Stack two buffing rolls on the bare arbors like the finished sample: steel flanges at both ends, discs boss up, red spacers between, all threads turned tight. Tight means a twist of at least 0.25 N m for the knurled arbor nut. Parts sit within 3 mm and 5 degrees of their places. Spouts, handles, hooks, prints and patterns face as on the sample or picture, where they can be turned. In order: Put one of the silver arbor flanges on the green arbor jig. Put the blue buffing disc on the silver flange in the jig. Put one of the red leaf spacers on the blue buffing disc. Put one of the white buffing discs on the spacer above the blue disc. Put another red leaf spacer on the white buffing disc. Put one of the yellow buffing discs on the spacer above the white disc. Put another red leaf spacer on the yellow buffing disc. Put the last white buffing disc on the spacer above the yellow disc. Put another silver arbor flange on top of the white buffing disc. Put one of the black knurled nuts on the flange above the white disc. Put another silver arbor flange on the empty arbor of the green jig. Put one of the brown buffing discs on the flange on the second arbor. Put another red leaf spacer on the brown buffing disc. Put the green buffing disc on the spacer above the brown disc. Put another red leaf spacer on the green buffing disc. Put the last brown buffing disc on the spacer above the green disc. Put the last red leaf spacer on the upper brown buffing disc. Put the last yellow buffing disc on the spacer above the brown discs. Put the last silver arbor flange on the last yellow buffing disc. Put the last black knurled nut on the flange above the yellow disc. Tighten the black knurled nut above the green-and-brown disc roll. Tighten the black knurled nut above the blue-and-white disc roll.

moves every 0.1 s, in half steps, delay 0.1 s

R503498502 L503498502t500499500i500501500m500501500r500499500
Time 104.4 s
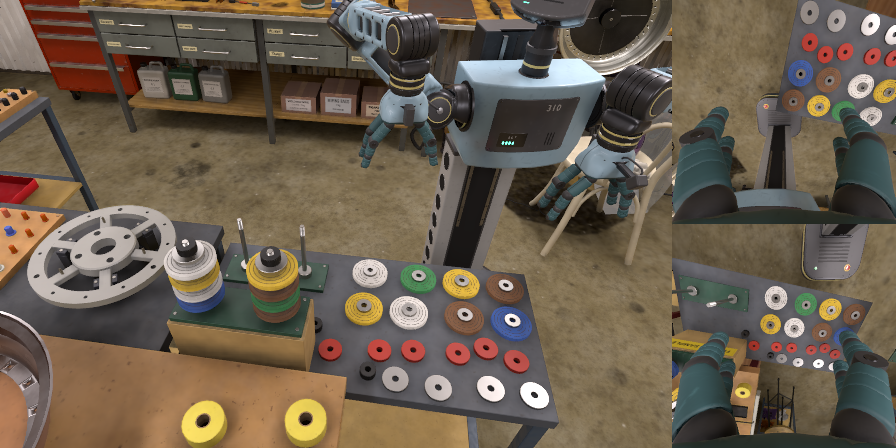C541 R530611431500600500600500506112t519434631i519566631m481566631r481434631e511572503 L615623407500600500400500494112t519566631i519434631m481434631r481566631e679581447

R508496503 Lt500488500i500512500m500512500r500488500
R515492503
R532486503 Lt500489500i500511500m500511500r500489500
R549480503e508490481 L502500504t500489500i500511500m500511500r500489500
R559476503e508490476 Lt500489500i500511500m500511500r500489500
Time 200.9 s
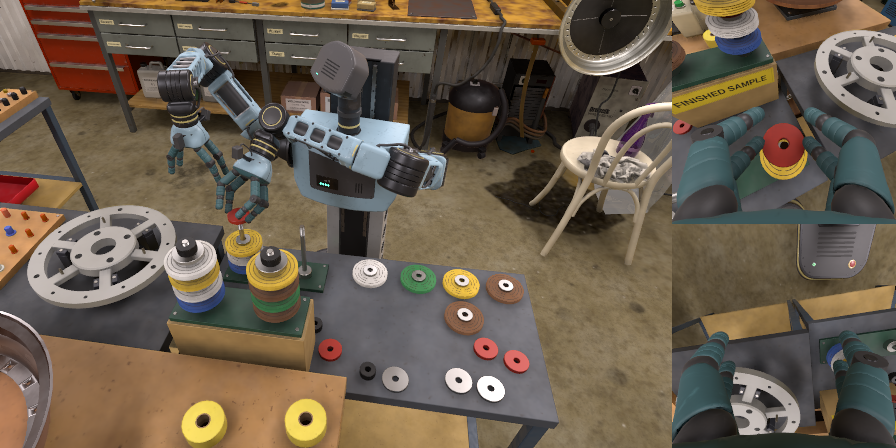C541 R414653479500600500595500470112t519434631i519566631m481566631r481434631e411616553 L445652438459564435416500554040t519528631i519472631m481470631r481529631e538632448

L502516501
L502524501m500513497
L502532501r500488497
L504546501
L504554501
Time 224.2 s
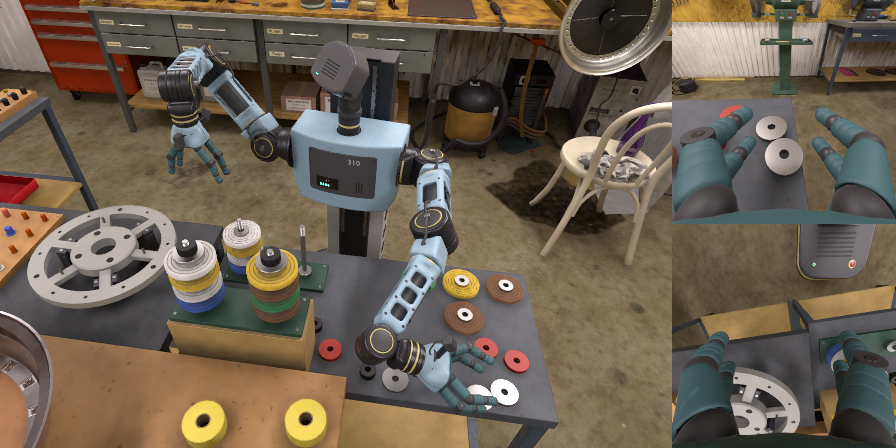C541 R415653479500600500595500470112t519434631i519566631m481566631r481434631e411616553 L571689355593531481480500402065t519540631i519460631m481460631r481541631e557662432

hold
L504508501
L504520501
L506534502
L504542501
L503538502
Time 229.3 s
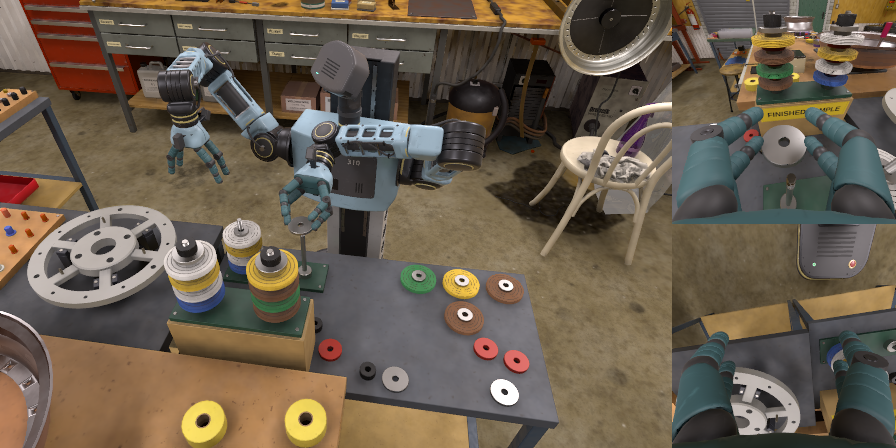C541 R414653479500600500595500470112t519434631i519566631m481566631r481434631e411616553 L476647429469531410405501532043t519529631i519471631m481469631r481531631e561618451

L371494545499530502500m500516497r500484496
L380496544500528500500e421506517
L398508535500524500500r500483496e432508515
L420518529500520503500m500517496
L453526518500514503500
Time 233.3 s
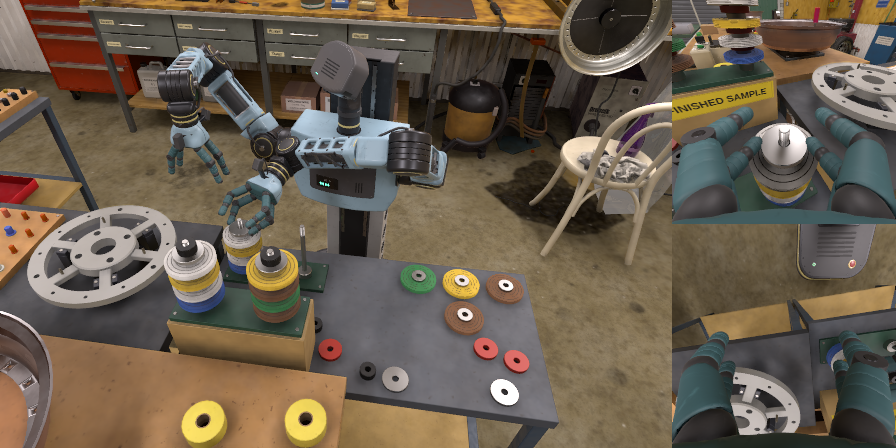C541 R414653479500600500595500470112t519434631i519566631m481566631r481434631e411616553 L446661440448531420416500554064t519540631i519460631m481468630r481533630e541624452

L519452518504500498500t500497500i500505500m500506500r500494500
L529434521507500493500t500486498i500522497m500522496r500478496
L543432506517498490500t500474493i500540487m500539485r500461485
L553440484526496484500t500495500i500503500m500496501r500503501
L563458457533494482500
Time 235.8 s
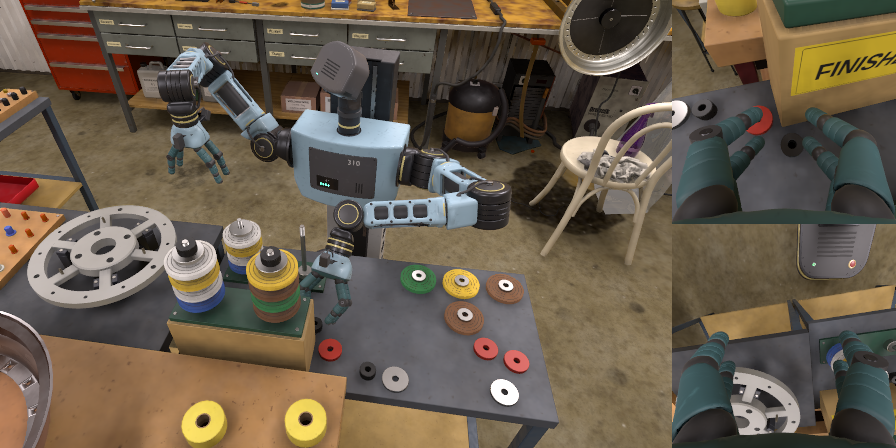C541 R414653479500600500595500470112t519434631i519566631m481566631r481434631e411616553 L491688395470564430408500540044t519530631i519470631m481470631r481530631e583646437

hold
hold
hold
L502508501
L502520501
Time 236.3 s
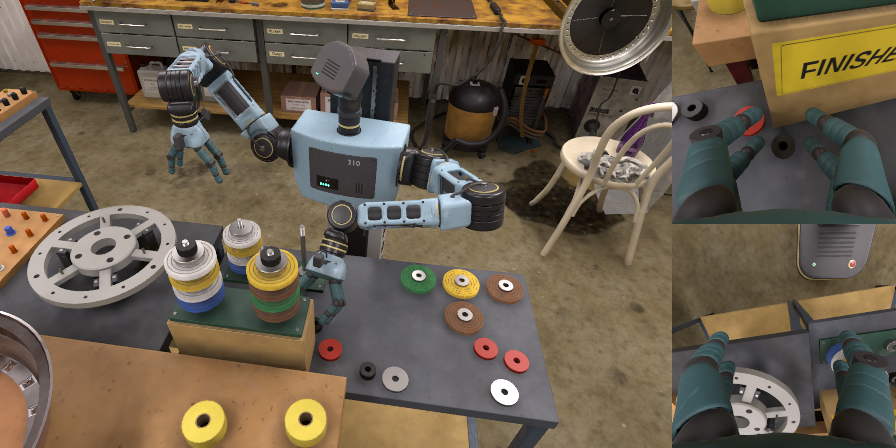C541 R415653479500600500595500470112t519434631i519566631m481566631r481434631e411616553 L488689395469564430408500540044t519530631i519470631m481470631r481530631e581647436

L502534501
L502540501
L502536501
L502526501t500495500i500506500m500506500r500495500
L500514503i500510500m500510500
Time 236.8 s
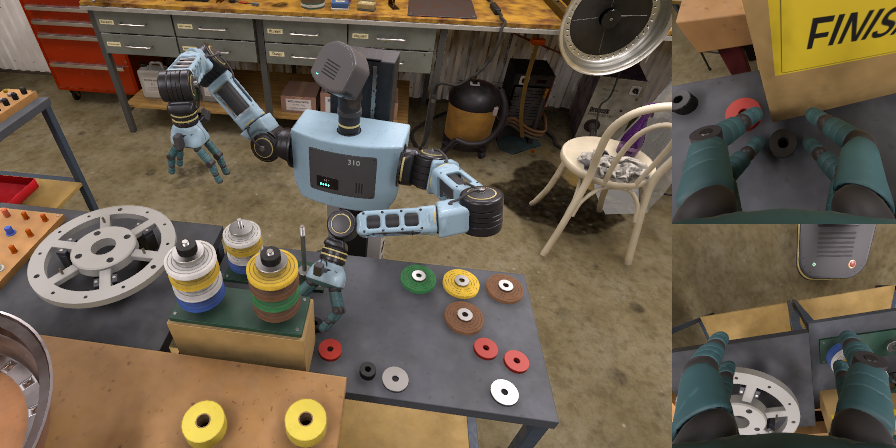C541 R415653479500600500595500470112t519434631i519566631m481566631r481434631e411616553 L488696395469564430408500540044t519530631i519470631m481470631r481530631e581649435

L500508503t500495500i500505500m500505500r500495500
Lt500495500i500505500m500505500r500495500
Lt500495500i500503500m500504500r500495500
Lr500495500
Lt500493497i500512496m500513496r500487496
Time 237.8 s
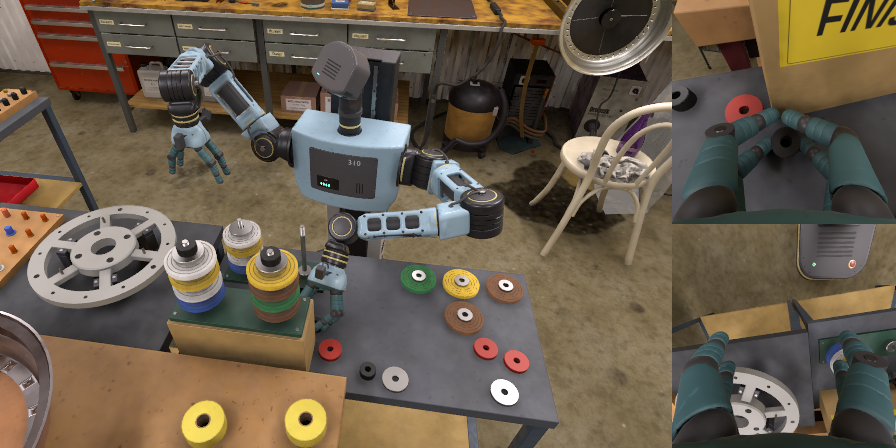C541 R415653479500600500595500470112t519434631i519566631m481566631r481434631e411616553 L489697395470564430408500539002t519505624i519488629m481481631r481523631e581650435

L489426509i500489503r500496500
L487400515500502500500i500494502r500495500e493454513
L479382522500504500500i500497501m500502500r500495500e486444517
L472374532i500501500m500503499r500495499
L461372541500504500500m500504499r500495499
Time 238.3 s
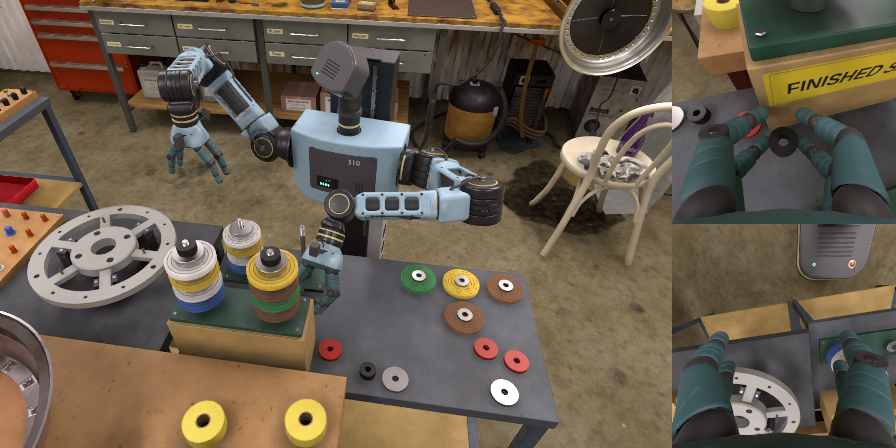C541 R415653479500600500595500470112t519434631i519566631m481566631r481434631e411616553 L485677399468564430409500541027t519520631i519477632m481477632r481521632e579641437

L453376548500504500500m500505499r500495499
L446386555500506500500i500502499
L436400565499508502500m500506498r500494498
L425418577499510502500
L416436585499510502500m500507498
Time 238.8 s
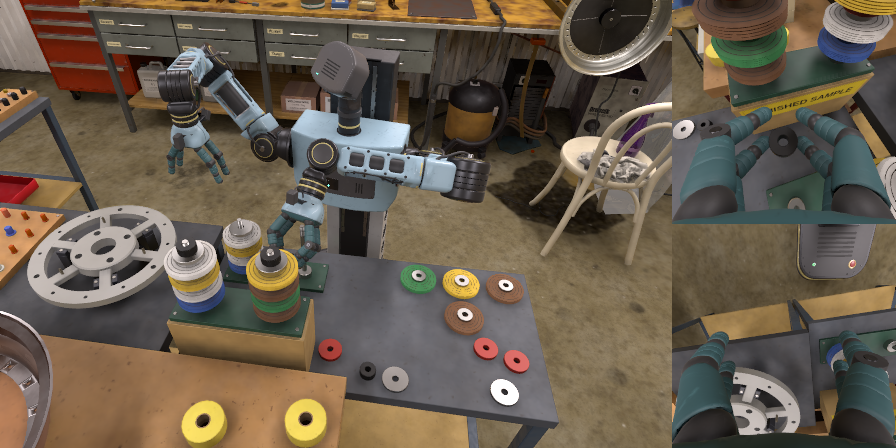C541 R415653479500600500595500470112t519434631i519566631m481566631r481434631e411616553 L474655409466565432410500545024t519520631i519480631m481477632r481521632e570632441

L410458591500510500500r500494498
L408476594500510500500m500508498
L409492592499510502500r500493498
L416500585499510502500
L430508573499508502500m500509498
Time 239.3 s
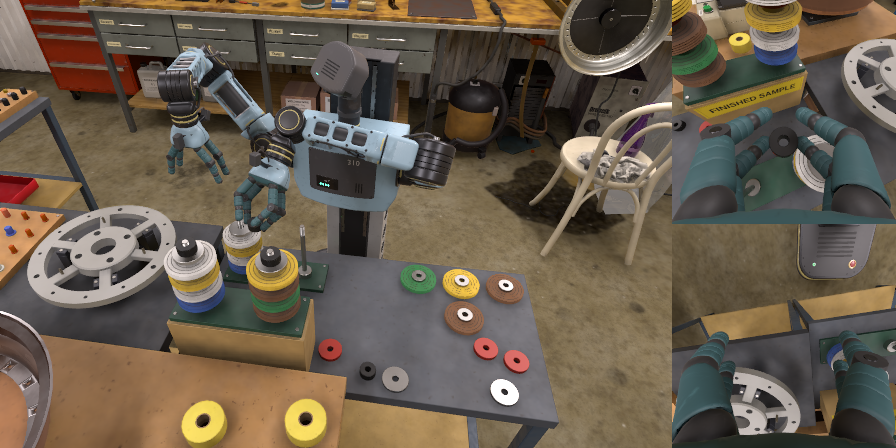C541 R414653479500600500595500470112t519434631i519566631m481566631r481434631e411616553 L454648428461565434414500551024t519520631i519480631m481478631r481521632e551625447

L447512556499506502500
L466516537r500492497
L483514520499504502500m500509497
Lm500510497
L500504503r500491497
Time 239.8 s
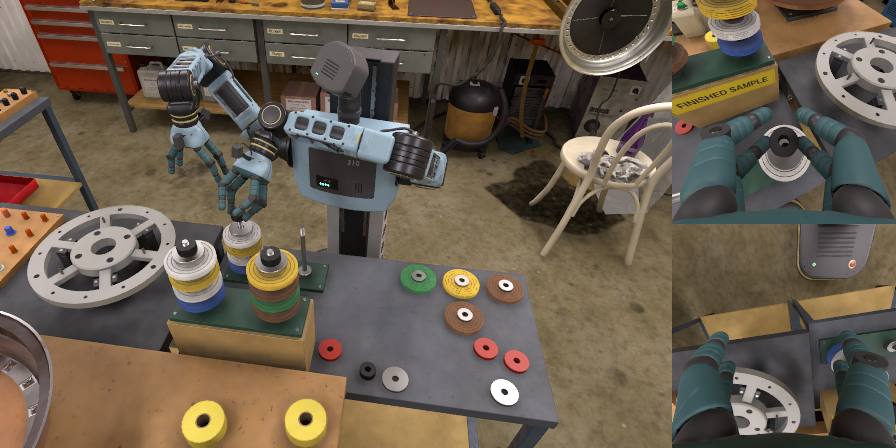C541 R414653479500600500595500470112t519434631i519566631m481566631r481434631e411616553 L445651438459564435416500554024t519520631i519480631m481479631r481522631e540625452

hold
Lr500490497
Lm500510497
L503500502r500489497
L505504504m500511497
L505508504
L505512504r500488497e502498501
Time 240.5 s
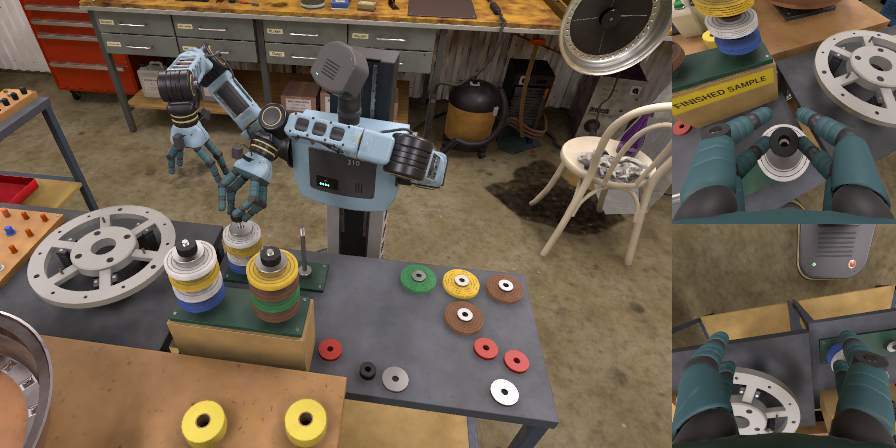C541 R414653479500600500595500470112t519434631i519566631m481566631r481434631e411616553 L445652438458564435416500554024t519520631i519480631m481479631r481522631e540625451

L503516502
L503520502m500512497
L503520502
L502518501r500487496
L502512501t500510500i500490500m500502498r500497498
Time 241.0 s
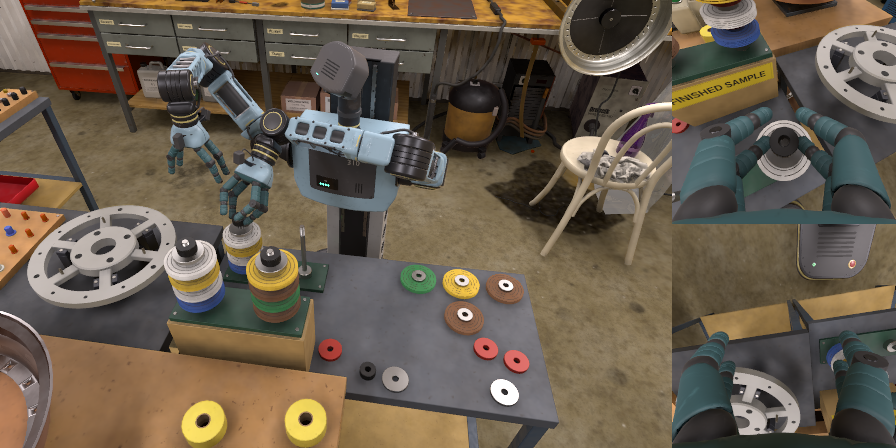C541 R414653479500600500595500470112t519434631i519566631m481566631r481434631e411616553 L445656438458564435416500554024t519520631i519480631m481479631r481522631e541626451

L502508501m500500498r500499498
L503504502m500499498r500500498
Lm500498498r500501498
Lm500497499r500502499
Lm500495500r500503499
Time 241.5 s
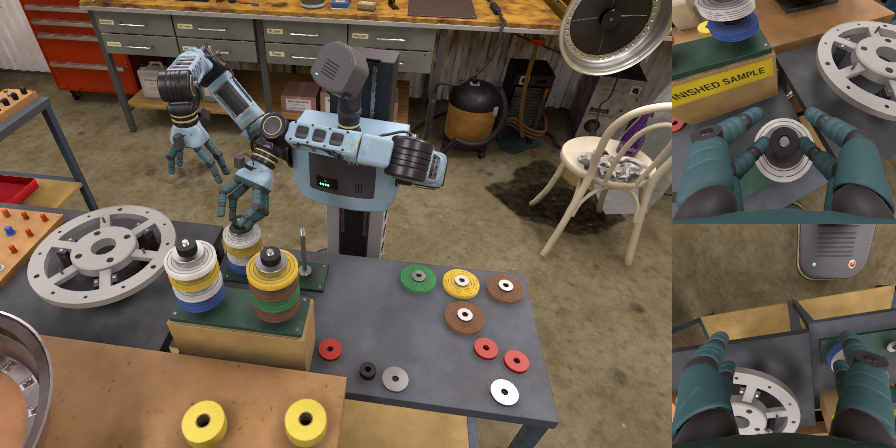C541 R414653479500600500595500470112t519434631i519566631m481566631r481434631e411616553 L445658438458564435416500554043t519529631i519471631m481477630r481523630e541626451

Lm500494501r500504500
Lr500505501
L505496504m500497501
L509490514
L520480527t500510500i500490500m500489501r500511501
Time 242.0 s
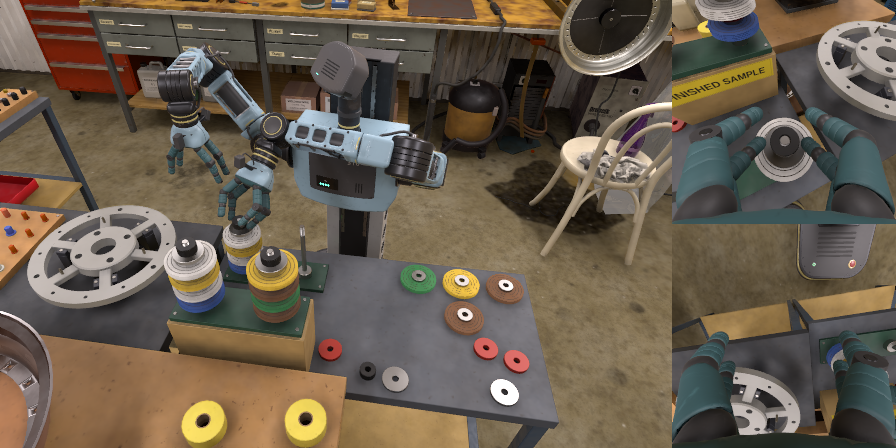C541 R414653479500600500595500470112t519434631i519566631m481566631r481434631e411616553 L445658438458564435416500554043t519530631i519470631m481471630r481529630e541626451

L538468542t500511500i500489500m500489501r500512501
L557462541499502502500
L572462517496506502500i500495500m500495500
L583470481495512504500r500502500
L592482441494516505500
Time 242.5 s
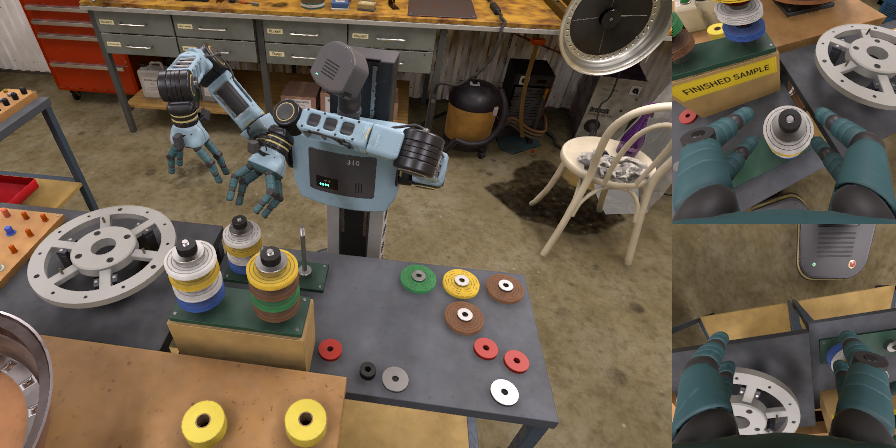C541 R414653479500600500595500470112t519434631i519566631m481566631r481434631e411616553 L453652445457563435417500556064t519540631i519460631m481461631r481540631e547623451

L596492414493518507500
L598500401490518507500
L600508399490520507500
L600516399490520507500
L598524401490518507500e638578500
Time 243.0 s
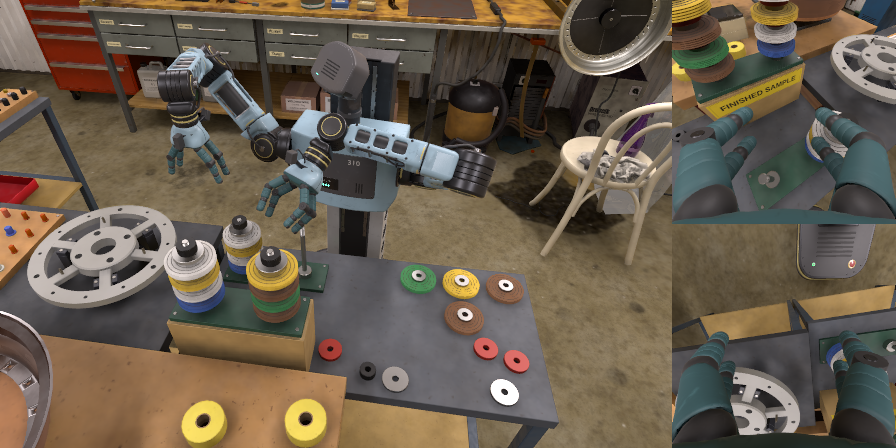C541 R415653479500600500595500470112t519434631i519566631m481566631r481434631e411616553 L474650426444555439426500567065t519540631i519460631m481460631r481540631e581635441

L596534401491518509500e632580516
L595542403491518509500e622580529
L592552406491518509500
L592556406491516509500
L590562409493516510500
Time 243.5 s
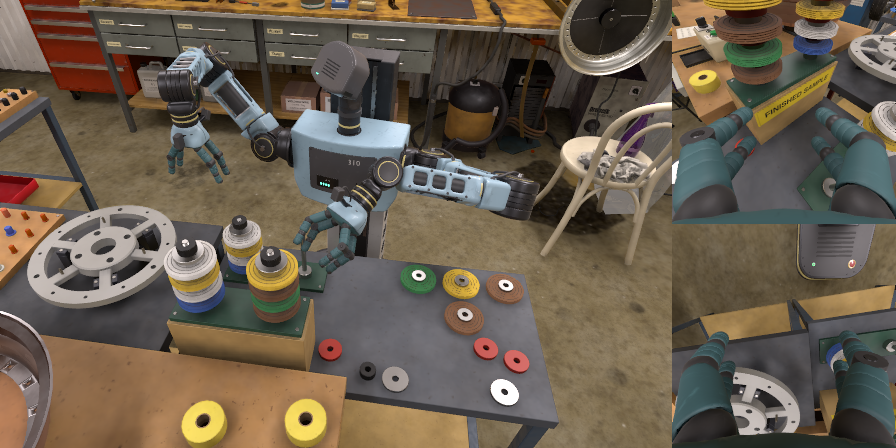C541 R415653479500600500595500470112t519434631i519566631m481566631r481434631e411616553 L494658405432548444437500577065t519540631i519460631m481460631r481540631e607652447

L588562408493518510500
L587564410493518510500
L587564410493518510500
L588564408493516510500
L587562410492516511500
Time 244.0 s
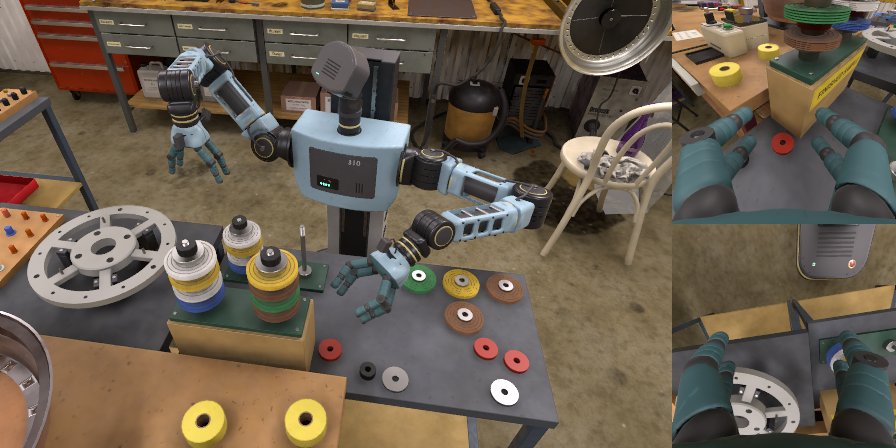C541 R415653479500600500595500470112t519434631i519566631m481566631r481434631e411616553 L511671387423541451446499584065t519540631i519460631m481460631r481540631e617662454

L583560412493516510500
L577558420493514510500
L562552434494512508500
L547546452495510506500
L527536473
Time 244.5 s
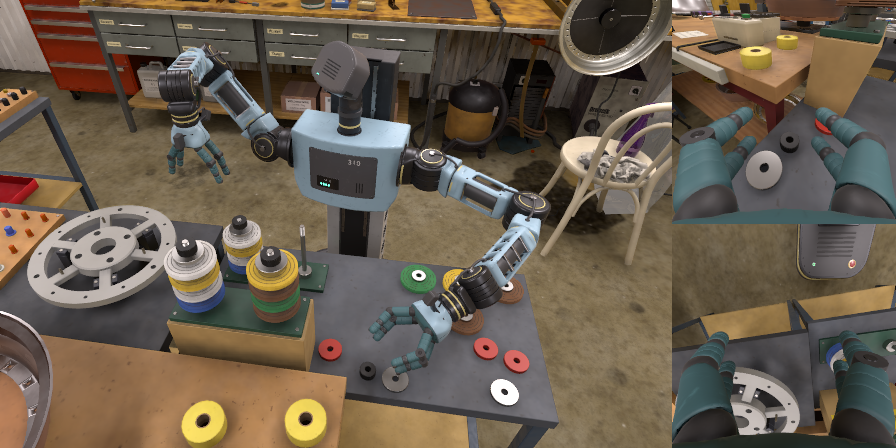C541 R415653479500600500595500470112t519434631i519566631m481566631r481434631e411616553 L528684369415533459456499590065t519540631i519460631m481460631r481540631e617670455

L514524488
L505512496497500500500
hold
hold
hold
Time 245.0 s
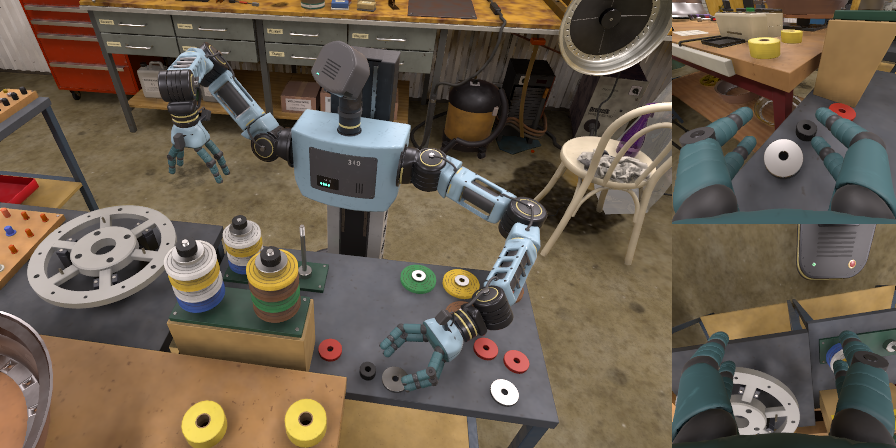C541 R415653479500600500595500470112t519434631i519566631m481566631r481434631e411616553 L531689365413531461459500591065t519540631i519460631m481460631r481540631e616673453

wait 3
L498498503
hold
hold
L498500503
hold
hold
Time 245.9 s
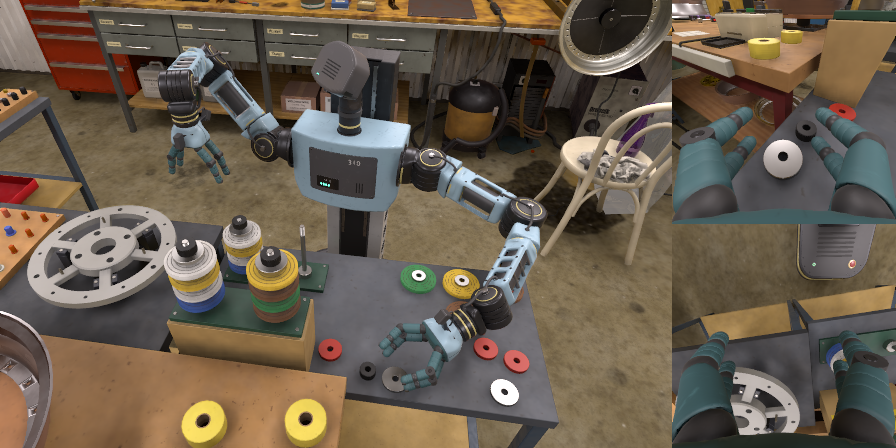C541 R415653479500600500595500470112t519434631i519566631m481566631r481434631e411616553 L531689365413530461459500591065t519540631i519460631m481460631r481540631e616673453

L499508502
L498518499
L498532499
L498540499e497504498
L500538500e497506498
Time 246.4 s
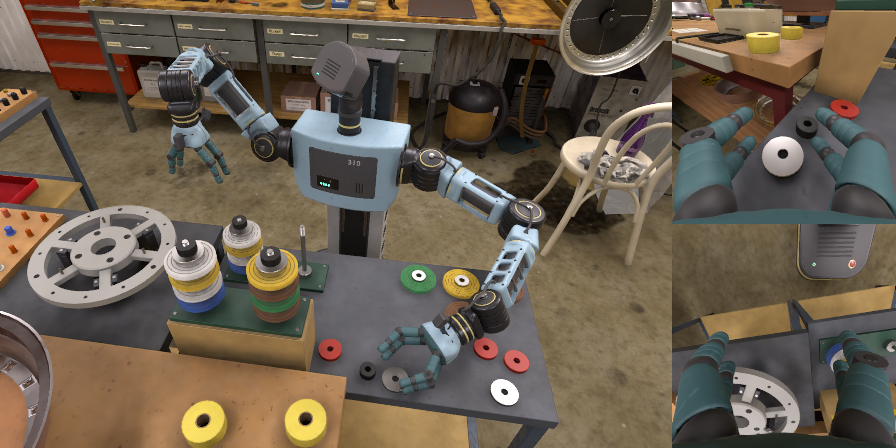C541 R415653479500600500595500470112t519434631i519566631m481566631r481434631e411616553 L531694365413530461459500591065t519540631i519460631m481460631r481540631e616674453

L500528503t500494500i500506500m500506500r500494500
L500516503t500497500i500505500m500505500r500495500
L500508503t500485498i500522496m500522496r500478496
Lt500495500i500505500m500505500r500495500
Lt500495500i500504500m500505500r500495500
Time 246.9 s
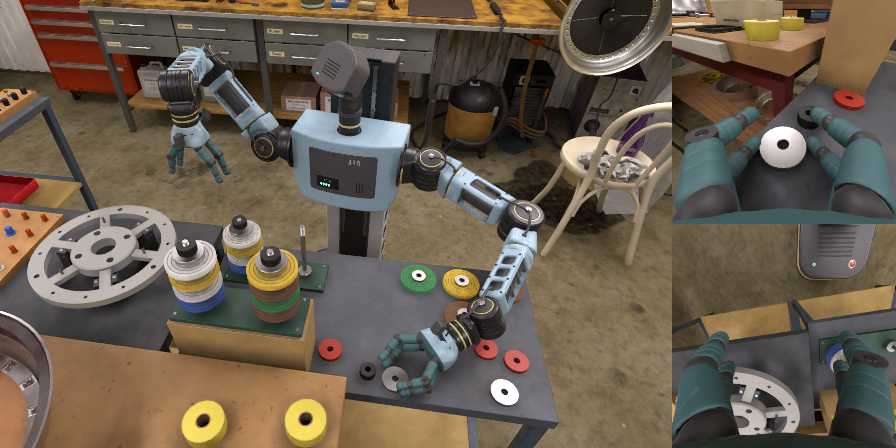C541 R415653479500600500595500470112t519434631i519566631m481566631r481434631e411616553 L531697365413530461459500591041t519530630i519473630m481469631r481532631e616675453

Lt500494499i500509499m500513498r500487498
Lt500483495i500526492m500530491r500471491
Lt500478492i500534486m500538485r500462485
Lt500505502i500491502m500501500r500498500
Lm500501500r500498500
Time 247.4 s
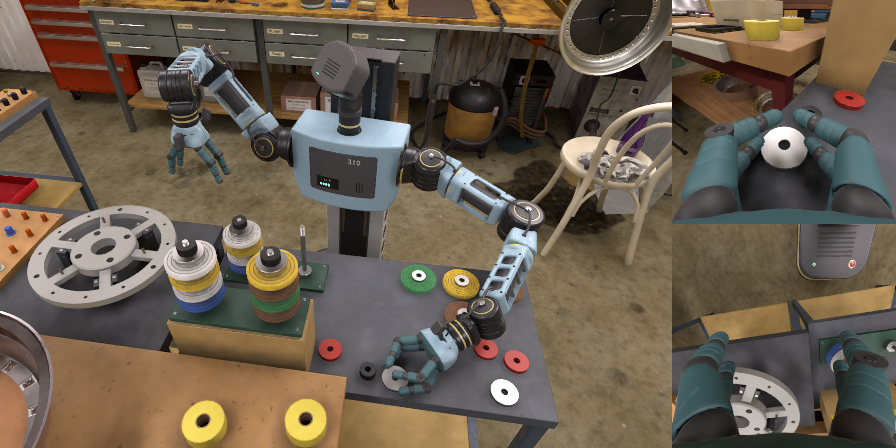C541 R415653479500600500595500470112t519434631i519566631m481566631r481434631e411616553 L531697365413530461459500591002t519513625i519496623m481470631r481531631e616675453

hold
Lm500503500r500497500
L499500502r500496500
L499490502m500504500
L499476502m500505500r500495500
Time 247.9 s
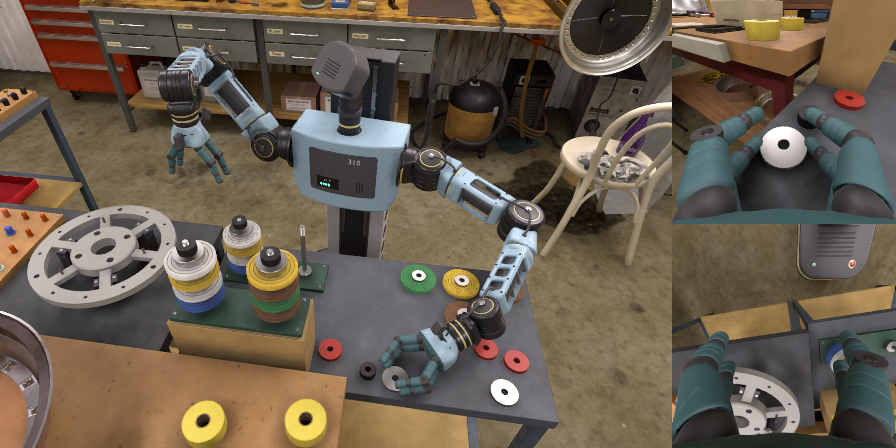C541 R415653479500600500595500470112t519434631i519566631m481566631r481434631e411616553 L531697365413530461459500591042t519529631i519471631m481468631r481531631e616675453

L502448501
L499424504500502500500m500506499r500494500
L490402517500504500500m500507499
L478394534500508500500
L461400558500512500500m500507499r500493499
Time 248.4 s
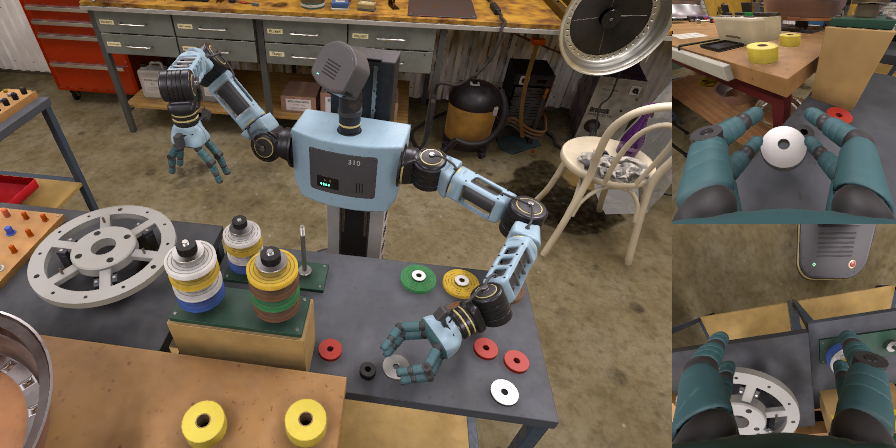C541 R415653479500600500595500470112t519434631i519566631m481566631r481434631e411616553 L529682367413531462460500592042t519529631i519471631m481468632r481531632e616670453

L447416577500518500500m500508499
L438430593500520500500r500492499
L434440598500524500500m500509498
L432444601500524500500r500492498
L432446601500524500500m500509498r500491498e494480495
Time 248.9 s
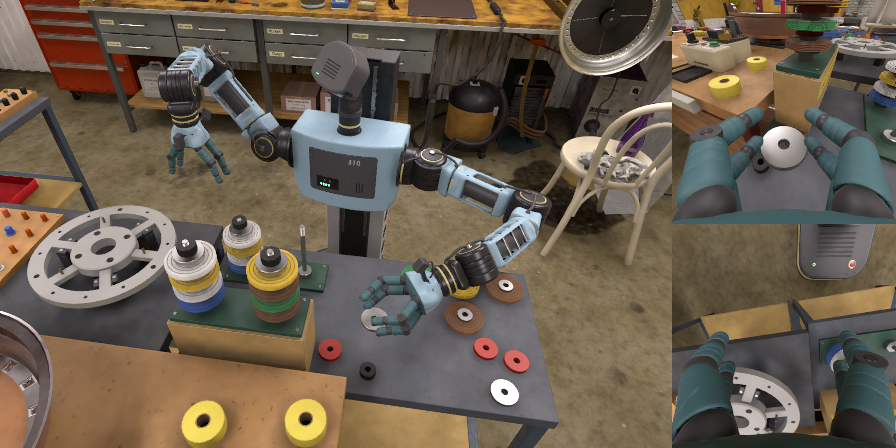C541 R415653479500600500595500470112t519434631i519566631m481566631r481434631e411616553 L517667385408531475474500596042t519529631i519471631m481469631r481531632e617666454

L429444602499524502500m500509498e491478491
L432444601499524502500r500490498
L431444603500524500500m500510498
L431448603500524500500r500490498
L430452605500524500500m500511498
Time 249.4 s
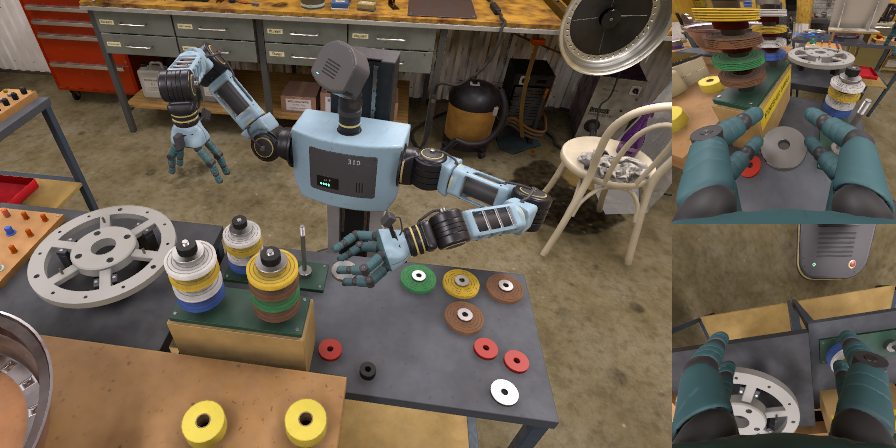C541 R415653479500600500595500470112t519434631i519566631m481566631r481434631e411616553 L502655407405531490490500599042t519529631i519471631m481469631r481531631e615662452

L430458605502526501500r500489498
L432468601502524501500
L435478596500524500500m500512498r500489497e469480475
L445492583499520502500r500488497e472482480
L457504567499516502500
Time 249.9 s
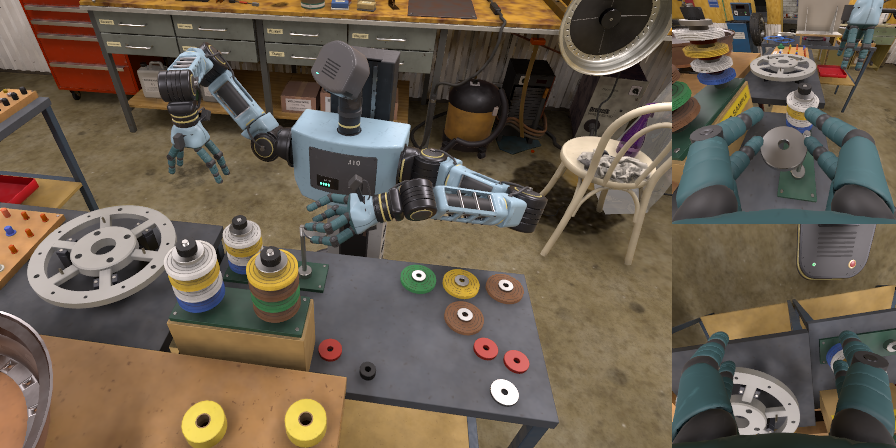C541 R415653479500600500595500470112t519434631i519566631m481566631r481434631e411616553 L487649428405531507507500600042t519529631i519471631m481469631r481531631e608657446

L471514543m500513498
L485516524500506500500
Lr500487498
L499506504m500514497
hold
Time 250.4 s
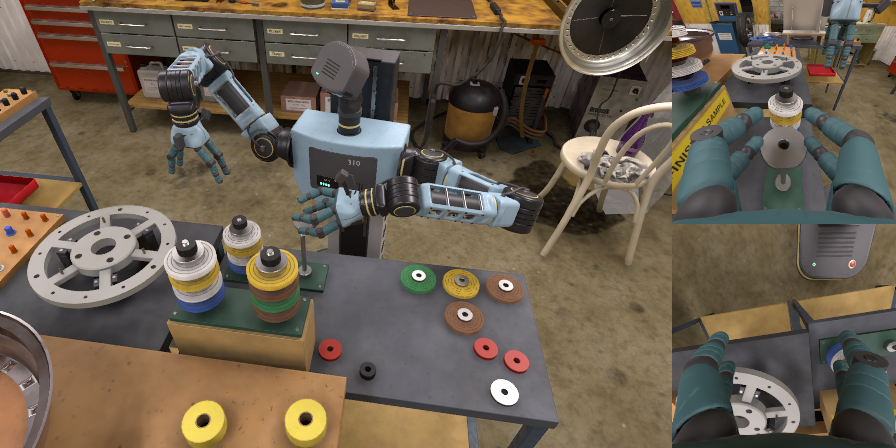C541 R415653479500600500595500470112t519434631i519566631m481566631r481434631e411616553 L483651434406531511512500599042t519529631i519471631m481469631r481531631e606657445

hold
Lm500515497r500486497
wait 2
Lm500515497r500485497
Lm500516497
L503500500
Lr500484497
hold
Lm500516496
Lm500517496r500483496
hold
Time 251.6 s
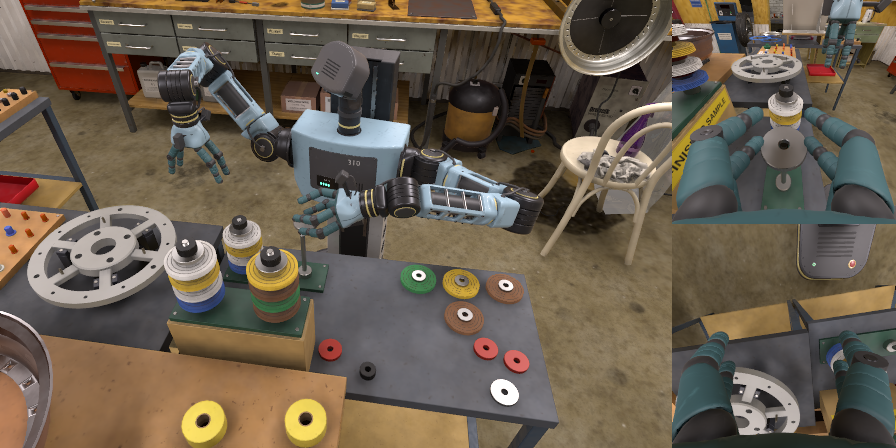C541 R415653479500600500595500470112t519434631i519566631m481566631r481434631e411616553 L483652434406531511512500599042t519529631i519471631m481469631r481531631e606657445

hold
L499500502r500482496
L495500504m500518496
L490502503
L489502502
L492506501r500481496
L494510501
L499518502m500519495
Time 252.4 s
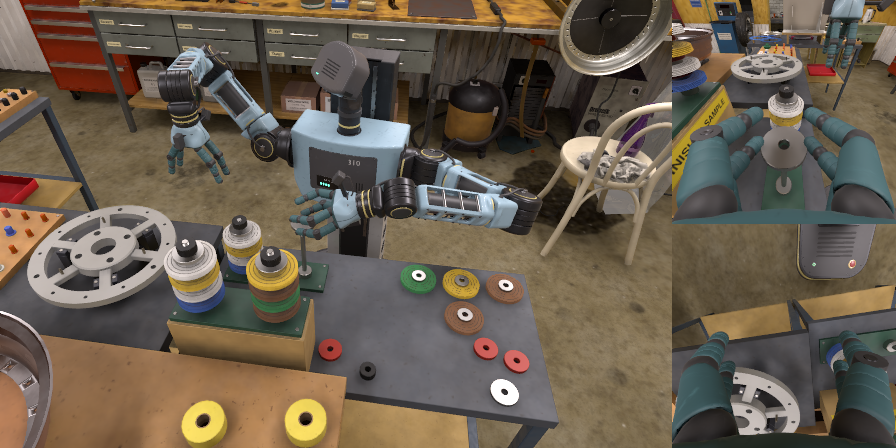C541 R415653479500600500595500470112t519434631i519566631m481566631r481434631e411616553 L481653434406531511512500599042t519529631i519471631m481469631r481531631e605657444

L500524503r500481495
L502538501r500480495
L500554503
L502572501m500520495
L502584501
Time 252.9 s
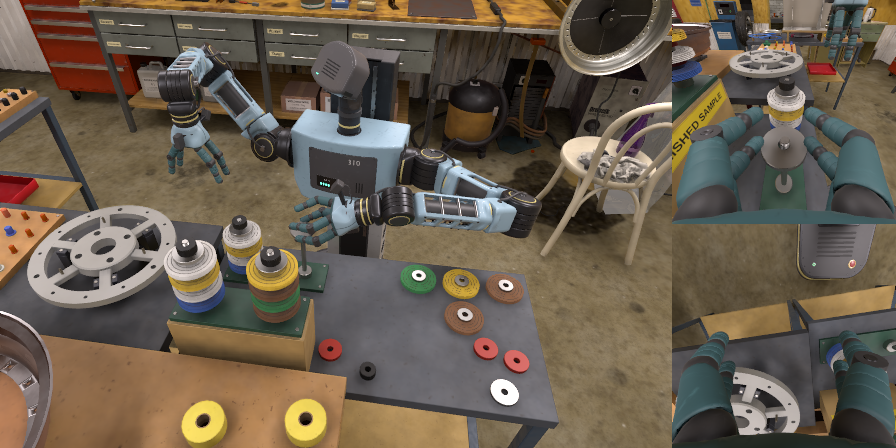C541 R415653479500600500595500470112t519434631i519566631m481566631r481434631e411616553 L481659434406531511512500599042t519529631i519471631m481469631r481531631e606660444

L502590501r500479495
L500590503
L500586503e503528502
L502580501
L502568501m500521494r500478494
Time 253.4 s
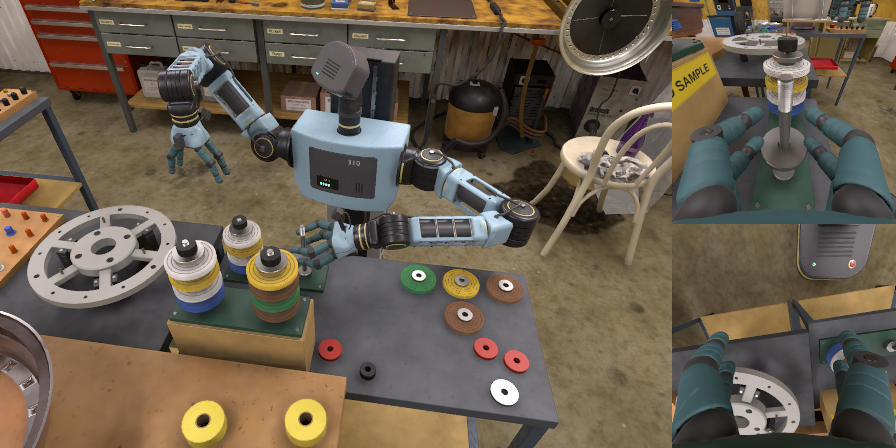C541 R415653479500600500595500470112t519434631i519566631m481566631r481434631e411616553 L481678434405531511512500599042t519529631i519471631m481469631r481531631e607668445

L502554501
L502538501
L502524501t500506500i500494500m500516496r500483496
L502514501t500511500i500489500m500509497r500490497
L502506501m500507498r500492498
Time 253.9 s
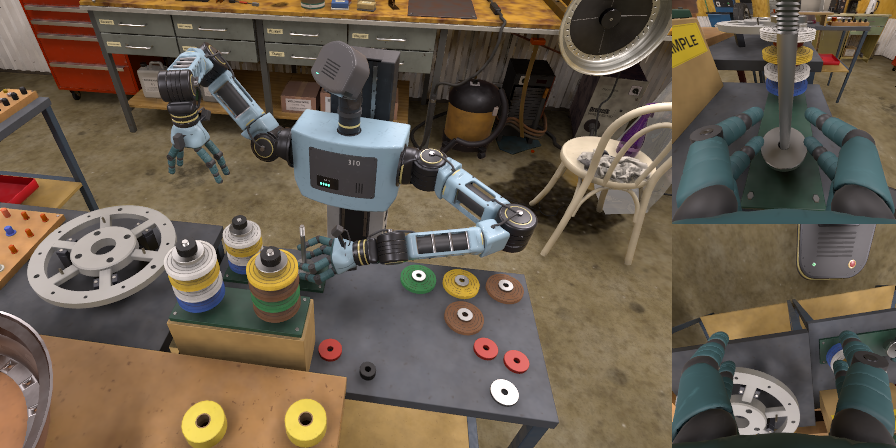C541 R415653479500600500595500470112t519434631i519566631m481566631r481434631e411616553 L481689434406531511512500599047t519532631i519469631m481469631r481531631e608672445

Lm500506498r500493498
Lm500504499r500495499
Lm500503499r500496499
Lm500501500r500498499
Lm500499500r500500499
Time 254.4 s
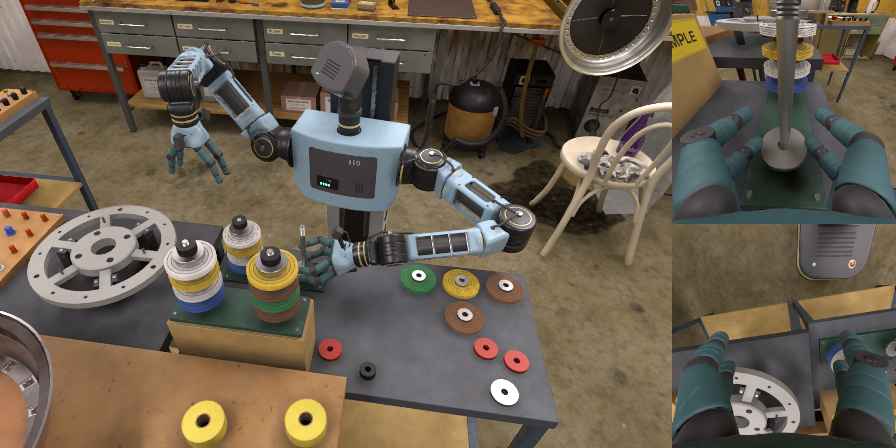C541 R415653479500600500595500470112t519434631i519566631m481566631r481434631e411616553 L481690434406531511512500599064t519540631i519460631m481468630r481532631e608672446

Lm500498500r500501500
L512492501m500497500r500502500
L523480499t500504500i500496500m500492501r500507501
L544462497499500494500t500516500i500484500m500479501r500521501
L563446494498498489500t500517500i500483500m500478501r500523501
